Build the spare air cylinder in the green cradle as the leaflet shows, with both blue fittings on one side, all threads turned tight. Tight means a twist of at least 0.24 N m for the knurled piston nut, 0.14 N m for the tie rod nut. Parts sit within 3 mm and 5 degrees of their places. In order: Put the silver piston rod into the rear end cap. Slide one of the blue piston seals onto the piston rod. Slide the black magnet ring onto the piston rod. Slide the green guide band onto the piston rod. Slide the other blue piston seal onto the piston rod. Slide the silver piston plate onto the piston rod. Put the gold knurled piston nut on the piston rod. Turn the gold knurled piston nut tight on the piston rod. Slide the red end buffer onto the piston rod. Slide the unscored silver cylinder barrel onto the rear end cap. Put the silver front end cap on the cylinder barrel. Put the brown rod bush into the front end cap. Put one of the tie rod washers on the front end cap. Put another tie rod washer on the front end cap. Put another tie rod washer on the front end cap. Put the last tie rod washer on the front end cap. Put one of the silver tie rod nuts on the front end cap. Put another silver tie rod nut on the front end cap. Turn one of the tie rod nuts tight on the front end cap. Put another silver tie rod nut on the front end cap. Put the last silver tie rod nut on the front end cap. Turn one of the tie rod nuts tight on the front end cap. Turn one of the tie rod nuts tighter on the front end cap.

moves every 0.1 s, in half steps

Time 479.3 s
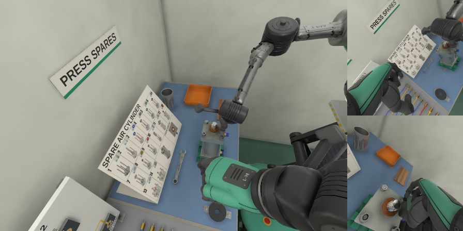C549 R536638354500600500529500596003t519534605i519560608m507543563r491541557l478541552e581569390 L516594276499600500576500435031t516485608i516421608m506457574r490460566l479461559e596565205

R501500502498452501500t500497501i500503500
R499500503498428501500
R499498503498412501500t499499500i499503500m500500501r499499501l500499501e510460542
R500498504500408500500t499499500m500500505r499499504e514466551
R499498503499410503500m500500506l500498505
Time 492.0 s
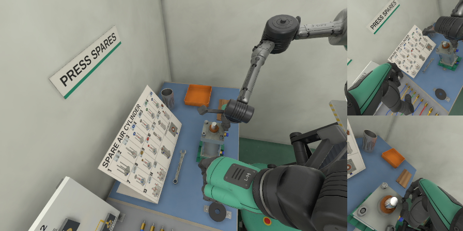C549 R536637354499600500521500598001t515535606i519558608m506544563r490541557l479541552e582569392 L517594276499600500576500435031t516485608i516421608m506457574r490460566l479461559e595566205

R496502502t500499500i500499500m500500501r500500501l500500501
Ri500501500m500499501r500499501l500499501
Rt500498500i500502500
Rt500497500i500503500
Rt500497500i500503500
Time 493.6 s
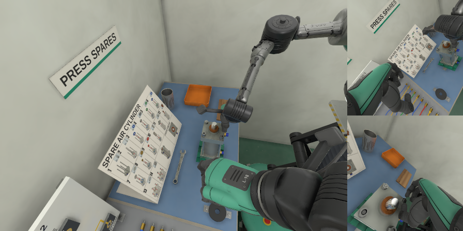C549 R536637354499600500521500598008t517530606i518564608m506544574r490540565l479539559e582569392 L516595275499600500577500436026t516482607i516425608m506457574r490460566l479461559e596565205

R500480500l500500501e499474498 L467544461500488500500t501488500i501511500
R501480502500498500500e500472500 L460560460500484500500t500500499i500501499
R502486513499488498500 L465570497500482500500t499506500i500502500
R501486529500474500500 L477566543500480500500t500501500i500502500
R504488547500458500500 L490558579500482500500
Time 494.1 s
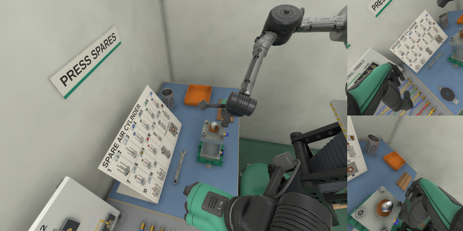C549 R536632357500600500512500599009t517530606i518564608m506544574r490540566l479539560e582562396 L507611273500600500586500448017t516477607i517434608m506457574r490460566l479461559e593570207

R506482562498444501500 L500546594499482503500t501496500
R509480567498436501500e538454589 L507538599499482503500t501496500i500501500
R507482568501434502500 L512532599500484500500t500499499i500502499
R506484566501434502500 L516528599500484500500t500496498i501506498m500500497r500500498l500500498
R508492565500436500500e564492593 L516528599500484500500t500499500i500501500m500500501r499500500l501500500
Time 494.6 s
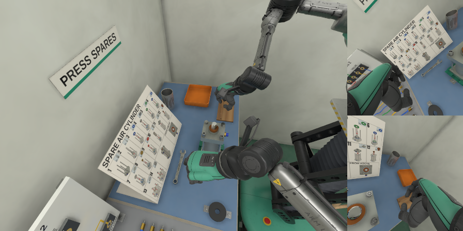C549 R538628375499600500454500589009t517530606i518564608m506544574r490540566l479539560e593552419 L509622299500600500593500463010t517472606i518437607m506457573r490460566l479461559e580587220

R505494569500436500500e579494595 L514524600500484500500t500498500i500502500m499500500r499500500
R506498571500434500500e587496589 L516524599500484500500t500500501i499497501m500500502r500500501l500500501e454548579
R506496571498434501500e597498581 L516522599498484501500
R506492571499434503500e599502569 L516518599499484503500
R510500569500434500500e602512561 L521528595500486500500
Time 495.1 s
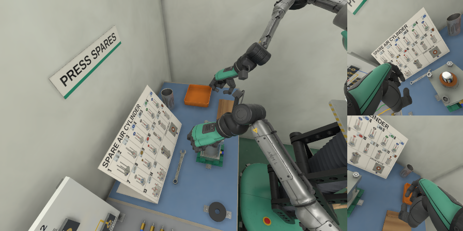C549 R540627394500600500411500546009t517530606i518564608m506544574r490540566l479539560e618551442 L514629326500600500597500478009t517470606i518436608m506457574r490460566l479461559e568600243

R507496568500434500500e597510547 L516522586500486500500
R505498569500436500500e587516535 L509524558500490500500
R505496564500440500500e576520527 L504524530
R504496549498452501500 L500518509
R503496532499466503500 L501506502
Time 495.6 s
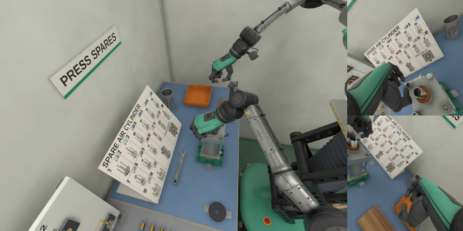C549 R542626411500600499400500492009t517530606i518564608m506544574r490540566l479539560e639555451 L516634340500600499599500485009t517470606i518436608m506457575r490460566l479461559e565604256

R501500515501482502500
R500500504
hold
hold
L500506500
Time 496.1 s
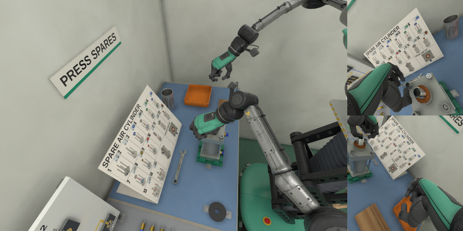C549 R542626413499600500401499484009t517530606i518564608m506544574r490540566l479539560e641556451 L516635340500600500599500484009t517470606i518436608m506457575r490460566l479461559e565604256

L500512500500498500500
L501514502
L499514503t500497500i500503500
Lt500495500i500505500
hold
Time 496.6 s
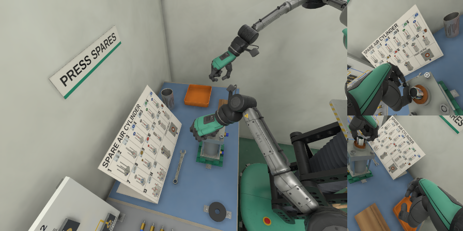C549 R542626413499600500401499484009t517530606i518564608m506544574r490540566l479539560e641556451 L516638341500600500599500485005t517468607i518439608m506457575r490460566l479461559e566605256

L502498499503500501500t500499500i500505500
Lt500501499i500501499
L499500498500500500500t501498498i501504498m500500498r500499498l500500499
Lt501494497i501507496m500500497r500500497l501500497
Lt501492496i501507496m500500497r500500497
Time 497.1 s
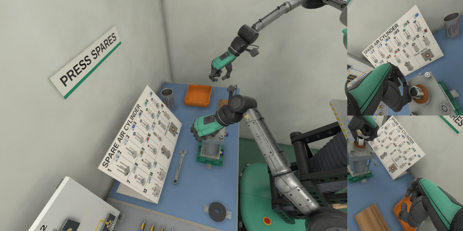C549 R542626413499600500401499484009t517530606i518564608m506544574r490540566l479539560e641556451 L516638340500600500599500485002t518466606i518442607m506457572r490460564l479461558e566605256

L501498502500502500500t501492496i502509496m500500497r500500497l501499497
L501498502500518500500t501492497m500500497r500500497
L498498501500536500500t501492497m500500497r500500497l500500498
L498500501500560500500t501493497i501507496m500500497r500500497l500500498
L499500503500582500500t501496499i500504498m500500497l500500498
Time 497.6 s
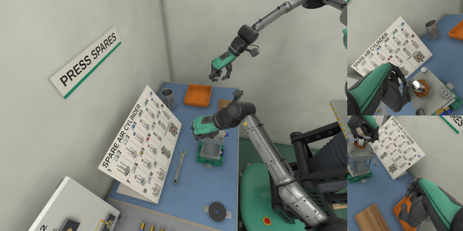C549 R542626413499600500401499484009t517530606i518564608m506544574r490540566l479539560e641556451 L516638341500600500588500452001t517466606i519442608m507457567r490460559l479460554e567603251

L501500502500590500500m500500497r500499497l500499498
L501500502500592500500t502495498i501505498m500500497l500499498
L501500502500592500500i501506496
L501500502502590499500t501494497i501507496m500499498r499499499l500499499
L502500504500592500500t501493496i501508495l500499499
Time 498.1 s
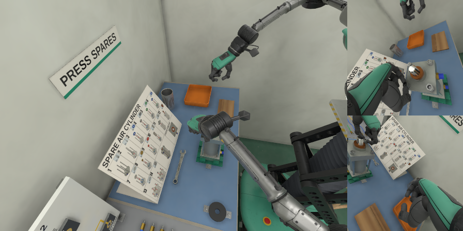C549 R542626413499600500401499484009t517530606i518564608m506544574r490540566l479539560e641556451 L515638341500600500530500404002t517466606i518442608m507456564r490459557l478459552e565597247

L504498503500592500500t502492496i502509495m500499499r499499499
L504498503502584499500t502492496r500498499
L504498503503572501500t501493498i501507497r500499500
L503498501501544502500t500498499i500502499
L503498501498512501500t500501500i500499500r500501500
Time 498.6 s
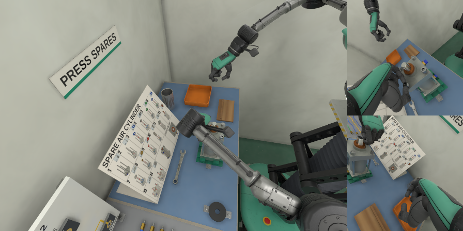C549 R542626413499600500401499484009t517530606i518564608m506544574r490540566l479539560e641556451 L515638342500600501462501407003t517466606i518442608m507455563r490457556l478458551e559595259

L502498499498484501500t500501500i500498500r500501500
L502498499500464500500t500502500i500498500
L501500497500440500500t500503500i499497500
L498500496500418500500
L500500496500410500500t500501500m500501502r500501502l500501501e521502443
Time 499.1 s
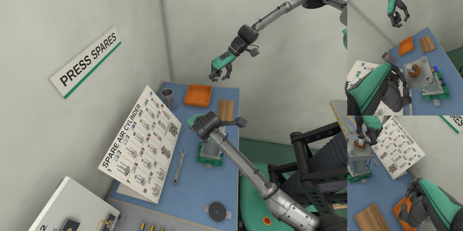C549 R542626413499600500401499484009t517530606i518564608m506544574r490540566l479539560e641556451 L515638341500600500513500401008t517470606i518438608m507455563r490458556l478458551e563597250

L501500497501408502500i500499500m500501506r500501504l500502504
L502500499503408501500l500501503
L500498500502408499500t501500500m500500506r500499505l501501505
L501500497499408498500m500500505r500500505l501501504
L501500497500410500500t500497500i500503500m500500505r500501505l501501505
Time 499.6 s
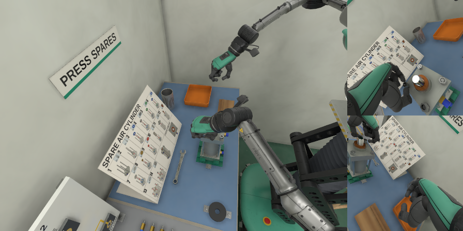C549 R542626413499600500401499484009t517530606i518564608m506544574r490540566l479539560e641556451 L516638341500600501584500445008t518470606i518437608m507457572r490459564l479461557e566600246

L502500499500416500500t500495500i501505500
L502500499500426500500i501505500
L502500499497456499500t500499500i500502500
L500502500497488499500t501498499i500503498m500500499l500500499
L500502500497514499500t502495497i501506496m500500497r500500497l500500497
